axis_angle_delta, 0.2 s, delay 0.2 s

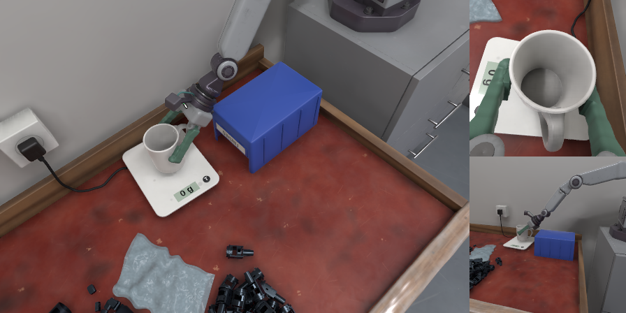R 665 71 99, 76 1 -65, 0 -100 -1, 78. Camera 736 553 716, -24 -49 -83, -85 52 -6

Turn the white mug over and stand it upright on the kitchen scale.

position: 0.0 0.0 -1.6; rotation: 0.80 -0.60 0.05 0.5; gripper: 6.8
